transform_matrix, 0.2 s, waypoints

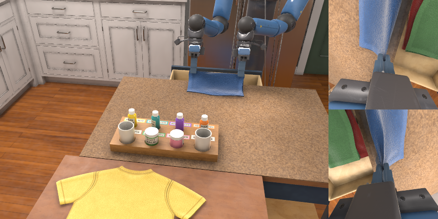R 513 -361 868, 31 0 -95, 95 0 31, 5. L 514 -137 867, 32 0 -95, -95 0 -32, 4. Base. Camera 1828 -295 1541, -81 -13 -57, -15 99 -1
right matrix: 0.003 0.949 0.315 0.513 1.000 -0.005 0.004 -0.361 0.005 0.315 -0.949 0.868; gripper: 0.005
left matrix: -0.004 -0.947 0.321 0.514 -1.000 0.004 0.000 -0.137 -0.001 -0.321 -0.947 0.867; gripper: 0.004
base: 0.000 0.000 0.000

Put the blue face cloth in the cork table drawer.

right matrix: 0.003 0.951 0.308 0.495 1.000 -0.004 0.003 -0.360 0.004 0.308 -0.951 0.863
left matrix: -0.004 -0.952 0.307 0.496 -1.000 0.005 0.002 -0.136 -0.004 -0.307 -0.952 0.862
